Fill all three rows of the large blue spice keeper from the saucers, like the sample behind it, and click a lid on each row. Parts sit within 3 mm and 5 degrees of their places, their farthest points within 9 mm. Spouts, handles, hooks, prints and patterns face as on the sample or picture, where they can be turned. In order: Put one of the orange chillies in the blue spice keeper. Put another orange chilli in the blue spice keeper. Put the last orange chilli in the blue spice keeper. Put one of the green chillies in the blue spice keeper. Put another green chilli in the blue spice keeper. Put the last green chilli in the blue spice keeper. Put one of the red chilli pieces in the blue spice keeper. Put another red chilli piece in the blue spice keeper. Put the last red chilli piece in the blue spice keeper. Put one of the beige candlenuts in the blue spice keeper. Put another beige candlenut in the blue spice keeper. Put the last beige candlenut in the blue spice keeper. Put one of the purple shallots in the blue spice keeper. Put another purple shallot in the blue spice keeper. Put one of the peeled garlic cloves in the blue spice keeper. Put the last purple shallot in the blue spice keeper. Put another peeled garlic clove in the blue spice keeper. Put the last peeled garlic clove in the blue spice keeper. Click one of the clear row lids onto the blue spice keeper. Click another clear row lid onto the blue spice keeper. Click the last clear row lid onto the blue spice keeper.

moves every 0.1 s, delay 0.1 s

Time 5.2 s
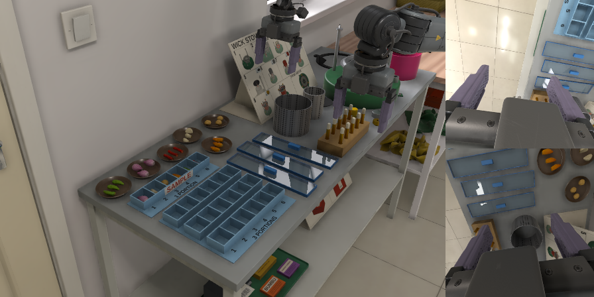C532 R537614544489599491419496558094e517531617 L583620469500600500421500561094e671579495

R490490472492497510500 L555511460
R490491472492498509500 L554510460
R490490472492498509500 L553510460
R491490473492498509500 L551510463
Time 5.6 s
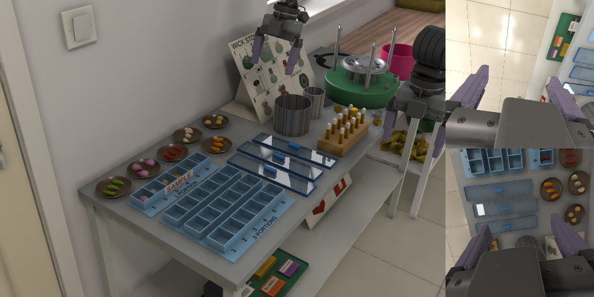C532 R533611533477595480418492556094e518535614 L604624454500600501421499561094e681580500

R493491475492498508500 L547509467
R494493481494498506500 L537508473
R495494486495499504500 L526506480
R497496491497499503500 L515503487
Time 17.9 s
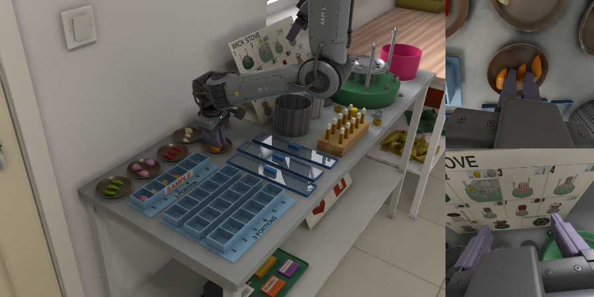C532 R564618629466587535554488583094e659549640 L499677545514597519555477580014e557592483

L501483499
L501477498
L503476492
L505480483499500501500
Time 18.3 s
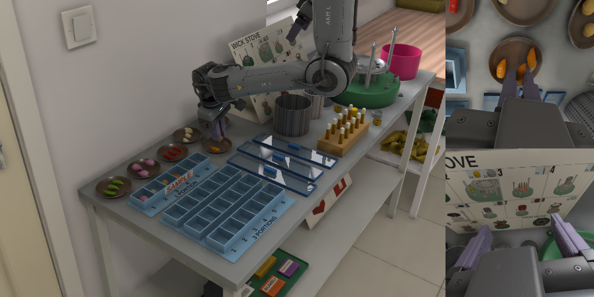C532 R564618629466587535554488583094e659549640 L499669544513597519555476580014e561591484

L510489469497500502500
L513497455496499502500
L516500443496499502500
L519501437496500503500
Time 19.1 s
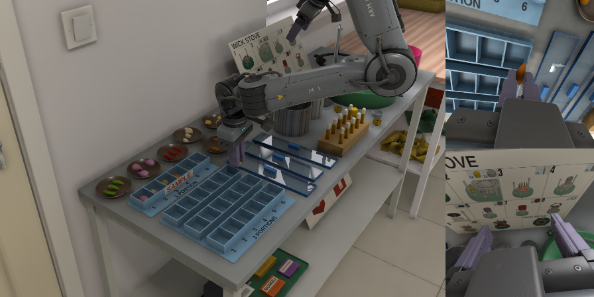C532 R564618629466587535554488584094e659549640 L513665494505600507555491583014e589580464

L518502437495499503500e521480471
L516504443495500503500
L513507456497500502500
L509508469498500501500
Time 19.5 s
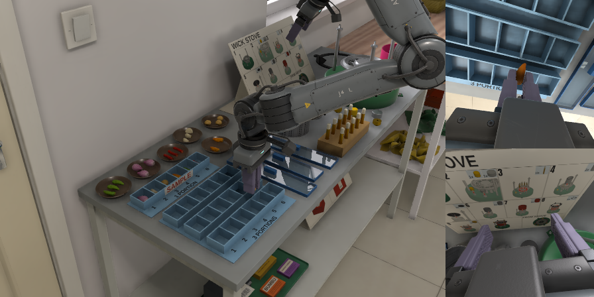C532 R564618629466587535554488583094e659549640 L520666472501600501555498583014e596574454

L505507483
L503505492499499501500
hold
hold
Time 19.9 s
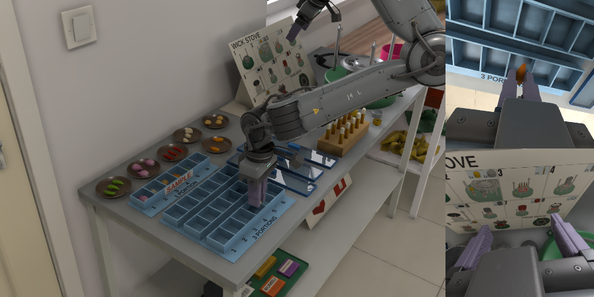C532 R564618629466587535554488583094e659549640 L522669465500600500554500584014e597571449

hold
hold
L499502499
L498505499500501500500
L498509499
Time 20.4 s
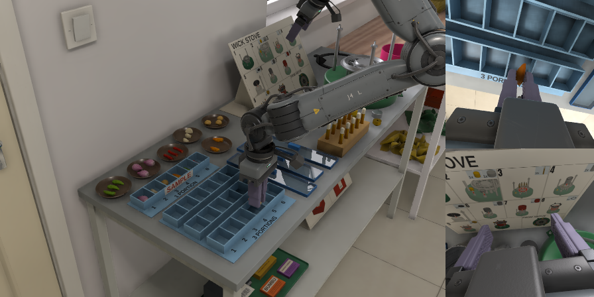C532 R564618629466587535554488583094e659549640 L522669465500600500554500584014e597571449

L499513500
L500515501
L500514501
L500510500
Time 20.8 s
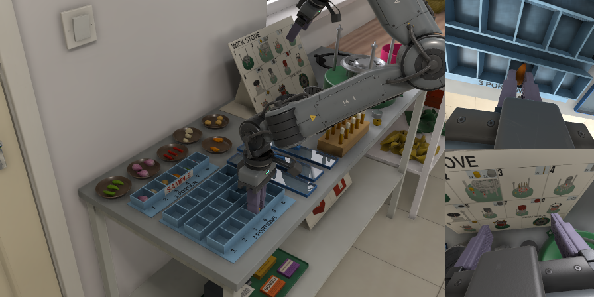C532 R564618629466587535554488583094e659549640 L521675465500600500555500583014e594572447

L500506500500500500503
hold
hold
hold
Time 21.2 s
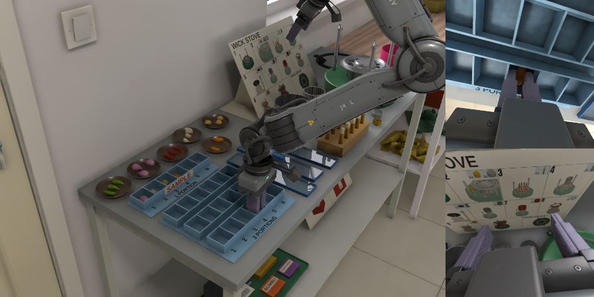C532 R564618629466587535554488583094e659549640 L521677465500600500555500583014e593573447

hold
hold
hold
L500497500
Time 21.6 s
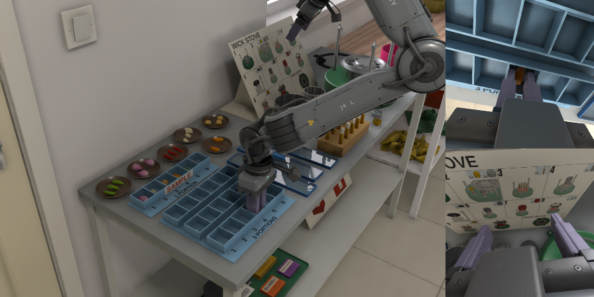C532 R564618629466587535554488583094e659549640 L521677465500600500555500583017e593573446

L500492500
L500484500
L500478500500500500503
L499477501
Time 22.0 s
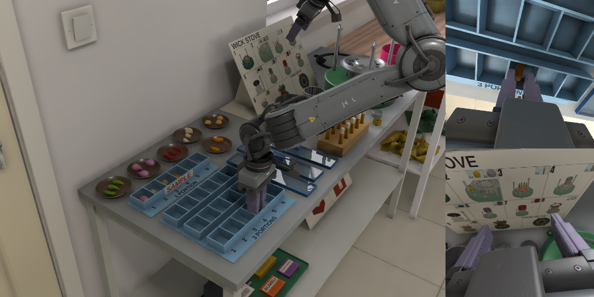C532 R564618629466587535554488583094e659549640 L521672465500600500555500583017e596571448

L498480504
L496487512
L492494522
L487498535500501500500
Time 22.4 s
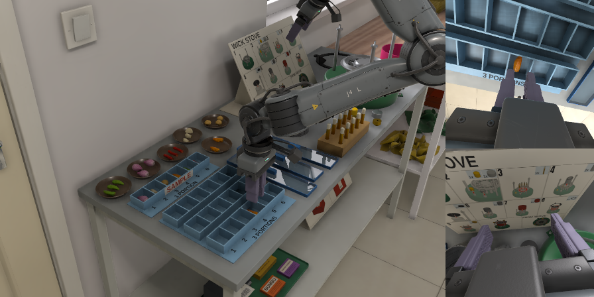C532 R564618629466587535554488583094e659549640 L520665468500600500555500583020e597572451

L483500546500502500500
L480501555500502500500
L478500560500502500500
L478499562500502500500
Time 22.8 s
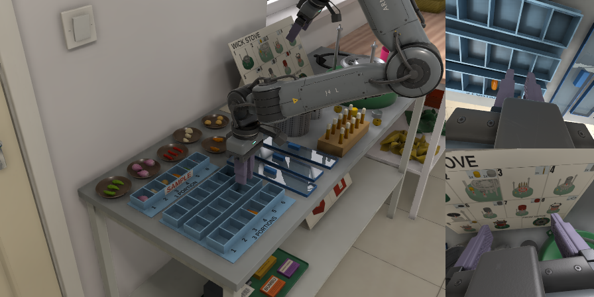C532 R564618629466587535554488583094e659549640 L512665489500600500557500582020e583580449

L478500563500502500500
L477500564501502500500
L477500562501502500500
L480500557
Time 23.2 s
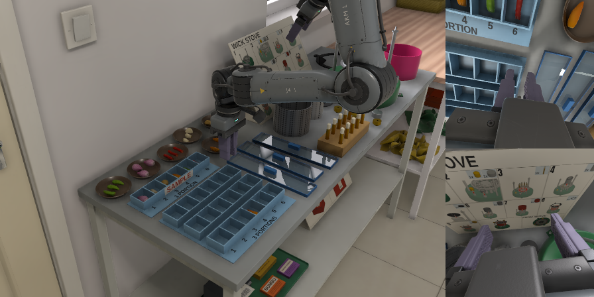C532 R564618629466587535554488583094e659549640 L502665517500600500560500580020e563589458

L482500550500501500500
L486499539500501500500
L491499528
L496500515
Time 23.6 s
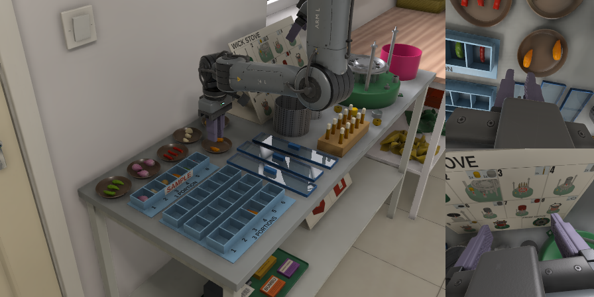C532 R564618629466587535554488583094e659549640 L496664536500600499561501579020e553592468

L498501506
L499500502501501500500
hold
L500500499500500500500
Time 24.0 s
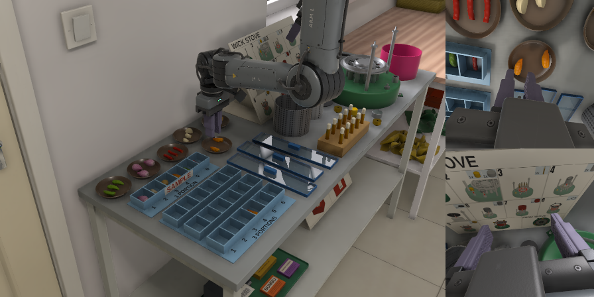C532 R564618629466587535554488583094e659549640 L494664540500600500561500579020e550592471

hold
L500500500
hold
L499501499498500501500
